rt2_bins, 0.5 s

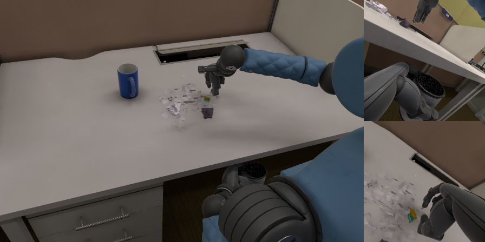R 707 -13 801, 0 0 -100, 96 -30 0, 6, tips 17 31 108, 25 63 109, 6 44 75, -13 40 67. L 407 -20 667, -9 -92 -38, -100 10 0, 69, tips 17 -1 124, 27 -89 126, 6 -84 125, -16 -84 121. Camera -43 479 1449, 66 -34 -67, -41 -91 5

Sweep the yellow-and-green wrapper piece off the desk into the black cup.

0 128 135 106 129 128 128 239 128 128 128 128 128 128 128 128 128 128 128 128 128 128 128 128 128 128 111 128 128 128 128 128 128 128 128 128 128 128 128
